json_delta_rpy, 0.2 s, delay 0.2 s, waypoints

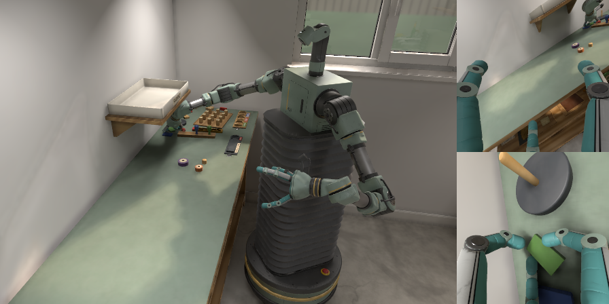R 542 -667 12, 10 -68 -72, -9 72 -69, 31, tips 0 -21 132, 23 10 132, -23 11 132. L 408 358 240, 68 -71 -18, -71 -70 4, 142, tips 0 82 147, 71 -41 147, -71 -41 147. Base. Camera 873 1199 875, -31 -82 -48, -94 35 2

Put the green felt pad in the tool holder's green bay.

{"right": {"position": {"x": -2.5, "y": -4.9, "z": 9.7}, "rotation": {"roll": -0.1, "pitch": -0.1, "yaw": -0.1}, "grip": 0.19, "thumb": {"thumb_x": 0.0, "thumb_y": -0.8, "thumb_z": 0.8}, "index": {"index_x": -3.0, "index_y": 1.1, "index_z": -1.1}, "middle": {"middle_x": 3.5, "middle_y": -0.2, "middle_z": -1.0}}, "left": {"position": {"x": 0.0, "y": -0.1, "z": 0.1}, "rotation": {"roll": 0.0, "pitch": -0.1, "yaw": 0.0}}, "base": {"forward": -0.4, "left": 0.3, "turn_left": 0.0}}
